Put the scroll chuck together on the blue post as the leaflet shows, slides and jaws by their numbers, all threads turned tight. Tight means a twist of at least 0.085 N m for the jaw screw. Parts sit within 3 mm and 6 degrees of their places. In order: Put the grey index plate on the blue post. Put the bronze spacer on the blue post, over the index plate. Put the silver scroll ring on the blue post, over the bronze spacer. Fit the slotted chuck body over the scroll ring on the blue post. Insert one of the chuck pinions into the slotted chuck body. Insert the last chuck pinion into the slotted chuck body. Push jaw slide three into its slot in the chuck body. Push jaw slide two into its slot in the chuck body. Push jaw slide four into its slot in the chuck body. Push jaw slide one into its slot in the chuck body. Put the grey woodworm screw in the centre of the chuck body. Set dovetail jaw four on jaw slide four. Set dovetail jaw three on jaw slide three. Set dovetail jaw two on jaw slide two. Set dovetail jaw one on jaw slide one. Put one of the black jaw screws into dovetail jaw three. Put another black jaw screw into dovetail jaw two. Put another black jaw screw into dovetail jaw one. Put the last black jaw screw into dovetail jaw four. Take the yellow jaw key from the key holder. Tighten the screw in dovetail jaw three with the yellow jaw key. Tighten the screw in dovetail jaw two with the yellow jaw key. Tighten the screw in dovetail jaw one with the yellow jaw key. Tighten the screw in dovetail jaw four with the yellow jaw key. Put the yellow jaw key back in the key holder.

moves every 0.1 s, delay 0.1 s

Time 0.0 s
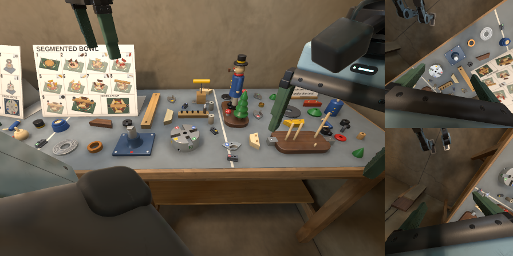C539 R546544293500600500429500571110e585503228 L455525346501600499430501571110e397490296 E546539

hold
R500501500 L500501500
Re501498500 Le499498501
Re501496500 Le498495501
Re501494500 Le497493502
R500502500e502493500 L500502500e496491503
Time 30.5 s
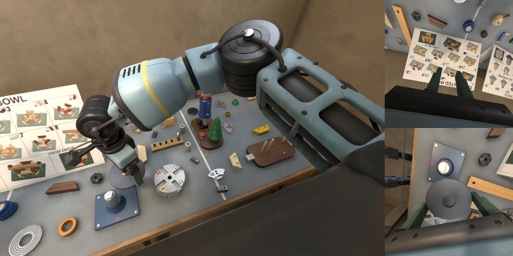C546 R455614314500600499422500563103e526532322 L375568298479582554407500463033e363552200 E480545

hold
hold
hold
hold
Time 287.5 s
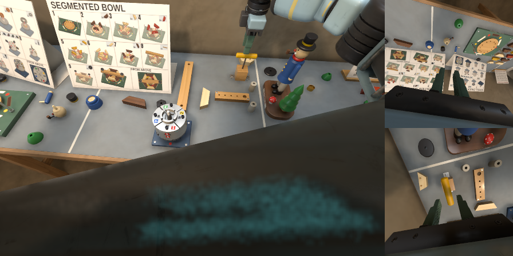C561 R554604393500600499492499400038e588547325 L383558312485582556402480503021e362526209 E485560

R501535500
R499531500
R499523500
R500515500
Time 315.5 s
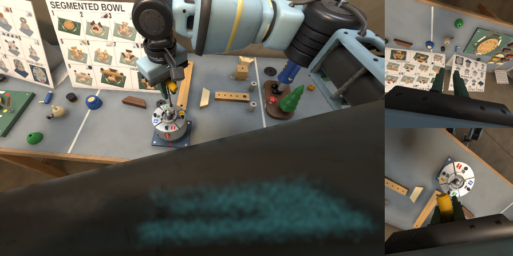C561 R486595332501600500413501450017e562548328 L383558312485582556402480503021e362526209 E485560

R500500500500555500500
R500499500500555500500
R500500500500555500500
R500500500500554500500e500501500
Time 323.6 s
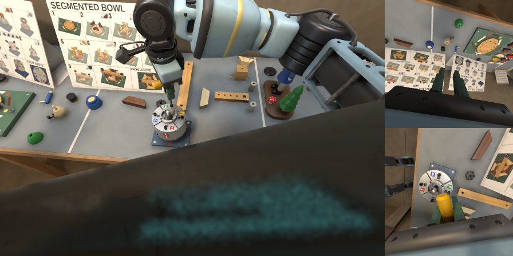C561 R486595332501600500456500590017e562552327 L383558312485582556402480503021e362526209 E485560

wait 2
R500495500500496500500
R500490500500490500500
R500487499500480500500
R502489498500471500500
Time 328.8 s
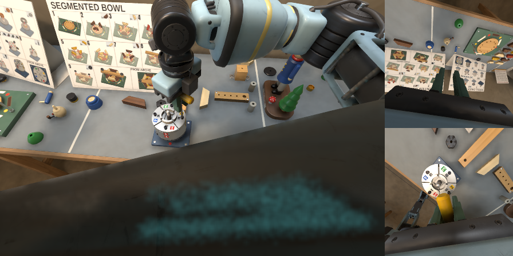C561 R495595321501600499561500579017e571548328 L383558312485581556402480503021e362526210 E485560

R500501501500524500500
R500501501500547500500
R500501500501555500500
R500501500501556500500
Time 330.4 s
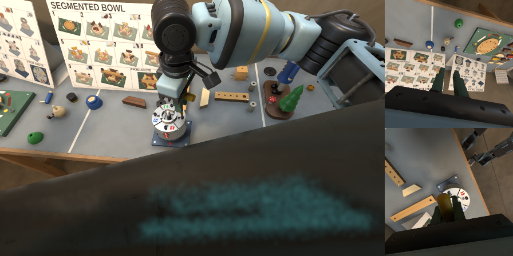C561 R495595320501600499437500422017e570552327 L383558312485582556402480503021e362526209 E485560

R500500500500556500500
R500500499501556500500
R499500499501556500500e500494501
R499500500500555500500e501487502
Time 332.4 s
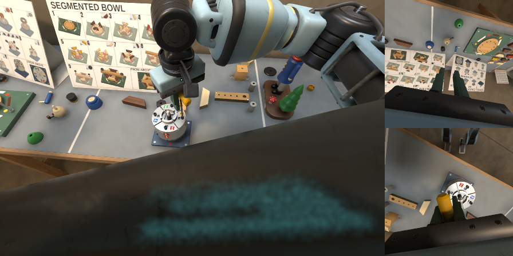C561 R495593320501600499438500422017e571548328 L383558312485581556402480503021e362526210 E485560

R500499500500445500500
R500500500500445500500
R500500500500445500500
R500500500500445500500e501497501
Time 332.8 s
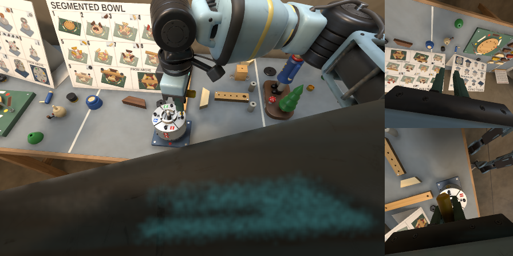C561 R495593320501600500505500400017e571548328 L383558312485582556402480503021e362526210 E485560

R500500500500445500500
R500500501499446500500
R500499501499446500500
R500500500500445501500e501497500
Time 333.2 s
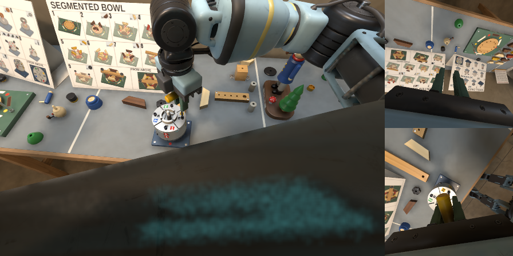C561 R495593320501600499576499435017e571547328 L383558312485582556402480503021e362526209 E485560

R500500500500445501500
R500500500500445500500
R500500500500445500500
R499500500500445500500
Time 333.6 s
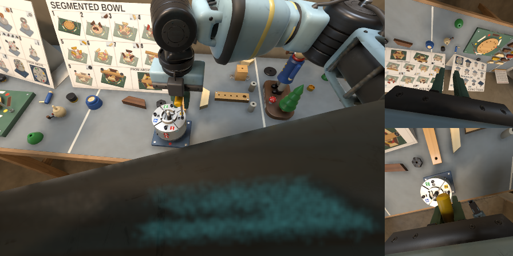C561 R495593320501600500598499522017e571547328 L383558312485582556402480503021e362526209 E485560

R499499500500446500500e500496500
R499500500499446500500
R500500500499445500500
R500501500499449500500
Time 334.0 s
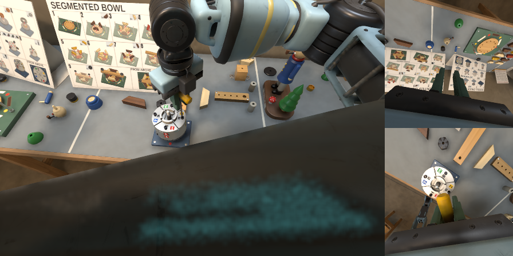C561 R495593320501600499551500586017e570546328 L383558312485582556402480503021e362526209 E485560

R501502500500468501500
R501504500500488501500
R500504500
R499503500
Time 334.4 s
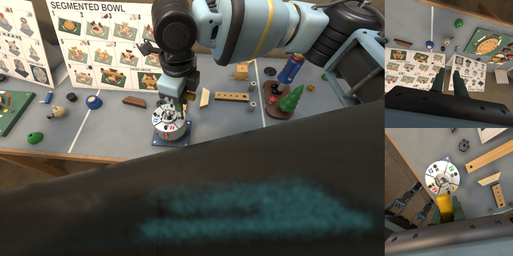C561 R495594320500600499534501594017e571547328 L383558312485582556402480503021e362526209 E485560

hold
hold
R500501500500523500500e500498500
R500501501500546500500
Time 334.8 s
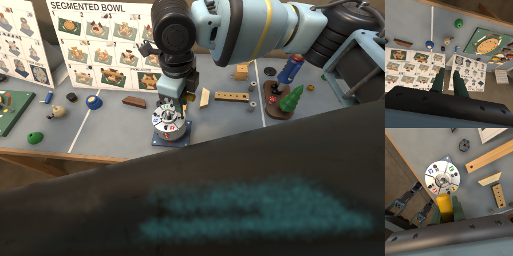C561 R495595320501600499546500589017e571547328 L383558312485581556402480503021e362526209 E485560

R500501501500554500500
R500501500501554500500
R499501500501555499500
R500501500500555500500e499500500
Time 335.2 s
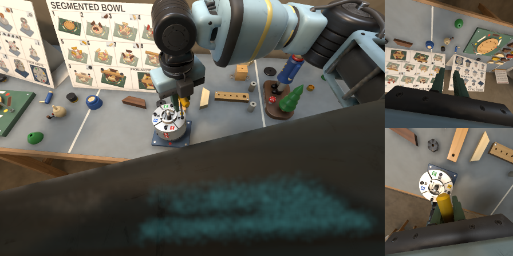C560 R495595321501600500596499528017e570548328 L383558312485582556402480503021e362526210 E485560

R500501501500554500500
R500500501500554500500
R500500500501555500500
R500500500501555500500
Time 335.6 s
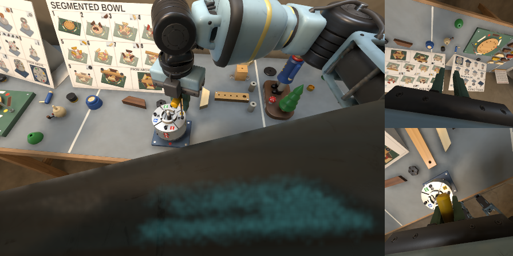C561 R495595320501600499586499449017e571549328 L383558312485582556402480503021e362526209 E485560

R500500500500555500500e500500500
R500500500500555500500
R500500500501555500500
R500500500500555500500
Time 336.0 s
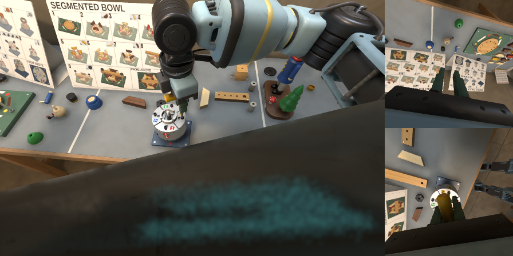C561 R495595320501600500521500402017e571549327 L383558312485582556402480503021e362526209 E485560

R500500500500555500500
R500500500500554500500e499500500
R499500500500554499500
R500500500500554500500
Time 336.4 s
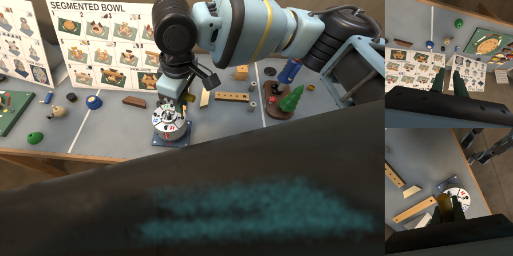C561 R495595320501600499443500418017e571550327 L383558312485582556402480503021e362526209 E485560

R499500499501555500500
R500500500500555500500
R499500500500554500500e499501500
R499500501500555500500
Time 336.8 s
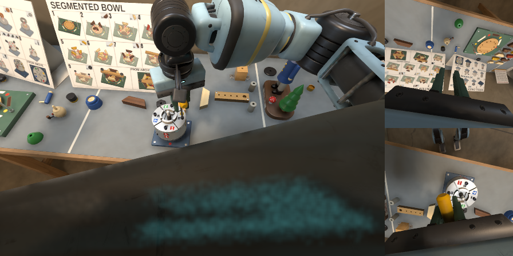C561 R495595320501600499401501485017e570551327 L383558312485582556402480503021e362526209 E485560

R499500500501555500500
R499500500501555500500
R499500501500554500500e500502499
R500500500500551501500
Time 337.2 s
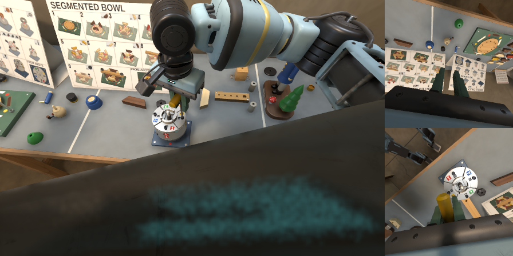C561 R495595320501600499422502562017e570553327 L383558312485581556402480503021e362526209 E485560

R500497500501532501500
R500494500500508500500
R500494500500479500500
R500498500500457500500
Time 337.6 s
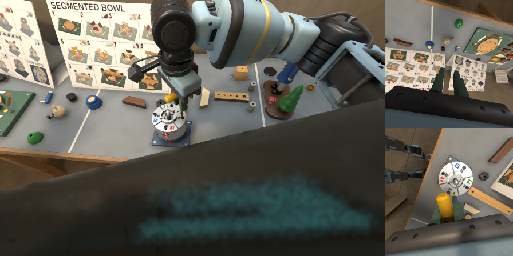C561 R495593320501600500432501573017e570552327 L383558312485581556402480503021e362526210 E485560

R501501500500447500500
R501500499500445500500e501495501
R501500499500445500500
R500500501499446500500
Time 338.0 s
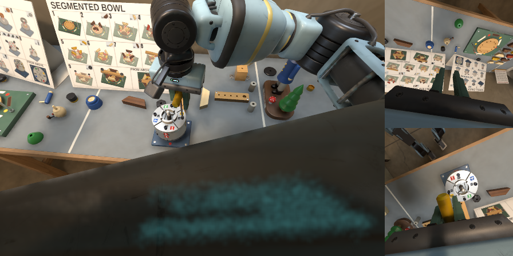C561 R495593320501600500400501501017e570551327 L383558312485582556402480503021e362526209 E485560

R500500501499446500500
R500500500500445500500
R500500500500445500500e501495500
R500499500500446500500
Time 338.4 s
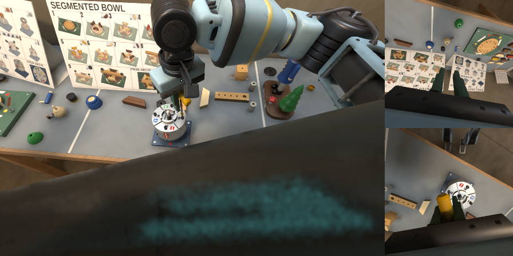C561 R495593321501600500438500421017e570550328 L383558312485581556402480503021e362526210 E485560

R500499500500446500500
R501501499500445500500
R500500501499445500500
R500500501499445500500e501496501
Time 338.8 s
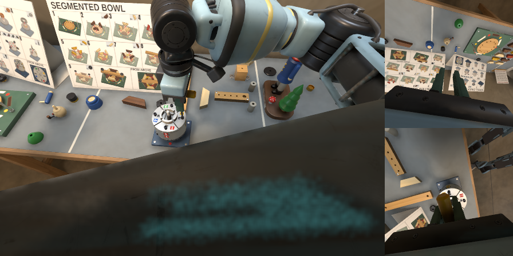C561 R495593321501600499505499400017e570550328 L383558312485582556402480503021e362526210 E485560

R500500500500445500500
R500500500500445501500
R500499500500445501500
R500500500500446500500
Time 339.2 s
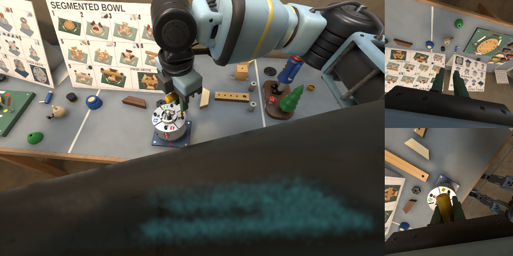C561 R495593320501600499583499444017e571549328 L383558312485581556402480503021e362526209 E485560

R500500501500446500500e500496500
R499500501500445500500
R499499500500445500500
R500500499500445500500
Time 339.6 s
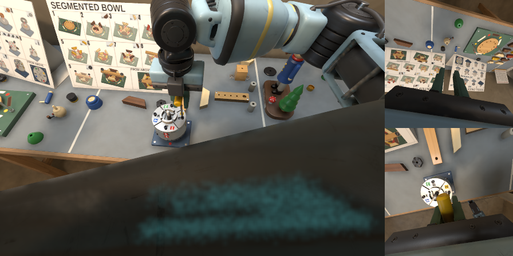C561 R495593321501600500599499512017e570548328 L383558312485582556402480503021e362526210 E485560

R501500500500445501500
R501500501499445501500e501497500
R500500500499446500500
R499500499500449500500
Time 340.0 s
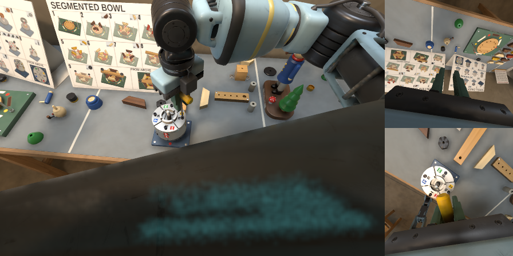C561 R495593321501600499559500581017e571547328 L383558312485582556402480503021e362526209 E485560

R499502499500468500500
R500504500500488500500
R500504500
R499503500
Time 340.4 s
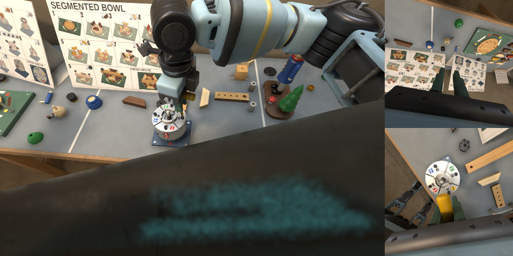C561 R495595320501600499533500594017e571548328 L383558312485582556402480503021e362526209 E485560

R499502500
hold
hold
R499501501500523500500
R499501501500546500500e501500500
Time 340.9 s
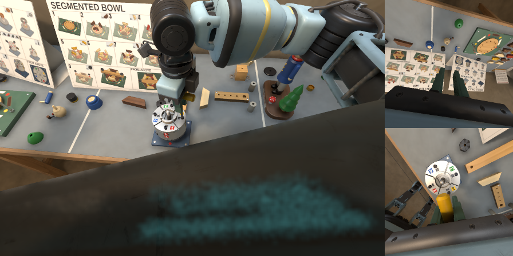C561 R495595320501600499537500593017e570548328 L383558312485581556402480503021e362526210 E485560

R500501500501554501500
R500500500501555501500
R500500501500555500500
R500500500500555500500
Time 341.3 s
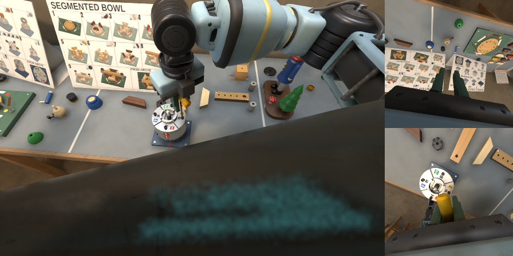C561 R495595321501600500593500538017e571549328 L383558312485582556402480503021e362526210 E485560

R500500500501555500500e500500500
R500500500501555500500
R500500500500555500500
R500500500500554500500
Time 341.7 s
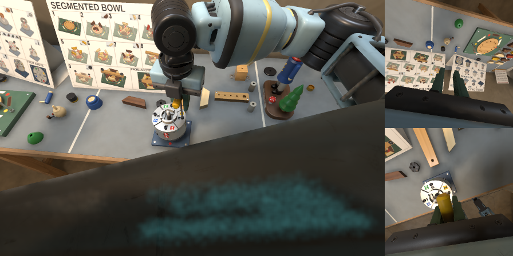C560 R495595321501600500591499458017e571550328 L383558312485582556402480503021e362526210 E485560

R500500500500554500500e500501500
R500500500500555500500
R500500500500555500500
R500500500500555500500
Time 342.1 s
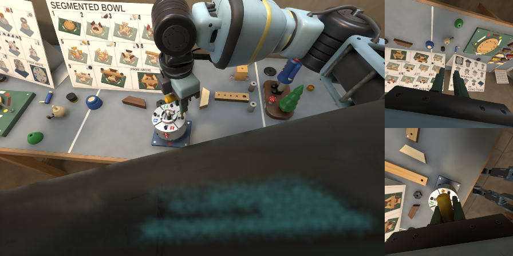C561 R495595320501600499531499405017e571551327 L383558312485582556402480503021e362526209 E485560

R500500500500555500500
R499500500500554500500e499500500
R499500500500554500500
R499500499501555500500
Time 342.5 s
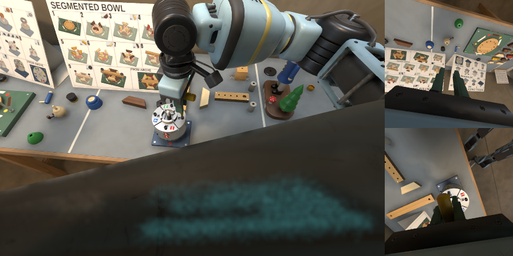C561 R495595320501600499452500412017e570552327 L383558312485581556402480503021e362526209 E485560

R499500499501555500500
R499500500500555500500
R499500500500555500500e502491501
R499500501500555500500e502486501
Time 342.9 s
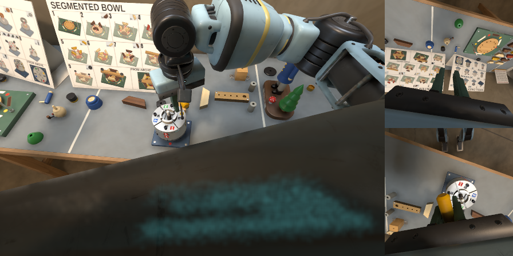C561 R495595320501600499403501475017e570552327 L383558312485582556402480503021e362526209 E485560

R500500501500555501500
R500500500500555501500
R499500500501554500500
R499499500501551500500e498500501
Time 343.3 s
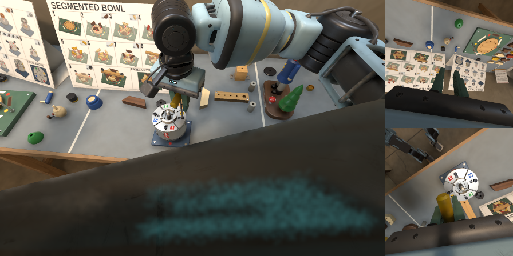C561 R495595320501600499416501554017e570552327 L383558312485582556402480503021e362526210 E485560

R500497500500532500500
R500494500500508500500
R500494500500479500500
R501498499500457500500
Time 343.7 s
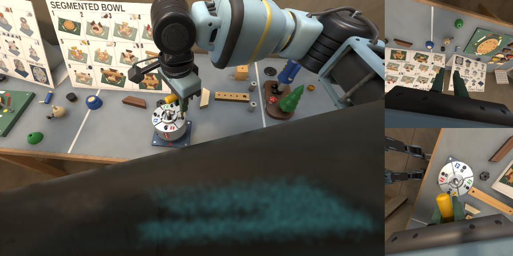C561 R495593320501600500438501578017e570550327 L383558312485581556402480503021e362526209 E485560

R501501500499447500500
R500501501499446500500e501496500
R500500500500446500500
R500499500500445500500
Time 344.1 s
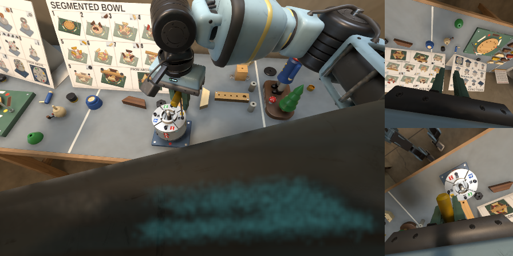C561 R495593320501600499401501512017e570549327 L383558312485581556402480503021e362526209 E485560

R501500499500445500500
R500500500500446500500
R500500500500445500500
R500500501499445500500e501496500
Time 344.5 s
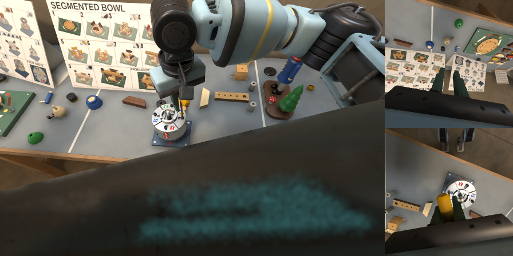C561 R495593320501600500423501436017e570549328 L383558312485582556402480503021e362526209 E485560

R500500501499445500500
R500499500500446500500
R501500499500446500500
R500500500500445500500
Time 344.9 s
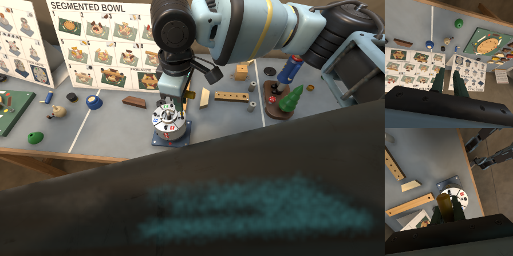C561 R495594320501600500494500400017e571548328 L383558312485582556402480503021e362526210 E485560

R500500501500445500500e501496501
R500500500500445500500
R500500501499445500500
R500499501499445501500
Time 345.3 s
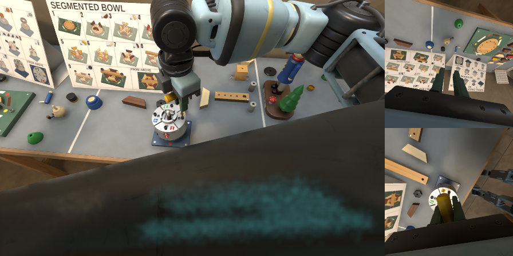C561 R495593320501600500570499428017e571547328 L383558312485582556402480503021e362526209 E485560

R500500500500445501500
R499500500500445500500e500496500
R500500500500446500500
R499499500500446500500
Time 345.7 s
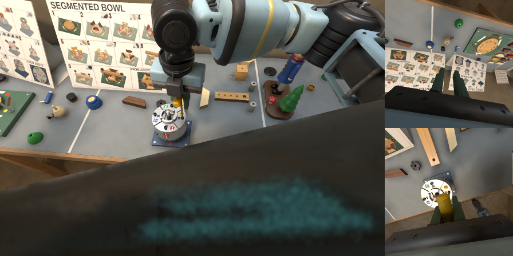C561 R495593321501600500599499512017e571546328 L383558312485581556402480503021e362526209 E485560

R500500499500445500500
R500500499500445500500
R500500500499445500500e501497500
R500500501499449500500
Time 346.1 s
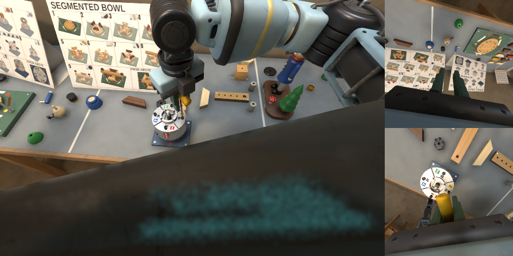C561 R495594320501600500567499574017e571546328 L383558312485582556402480503021e362526209 E485560

R500502500500468501500
R500505499
R500504500500498500500
R499503501
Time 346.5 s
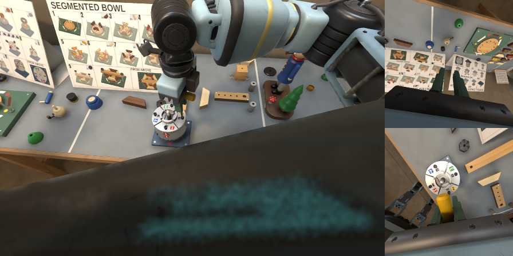C561 R495595320500600500534500594017e571547328 L383558312485582556402480503021e362526210 E485560

R499502500
hold
hold
R499501500500523500500
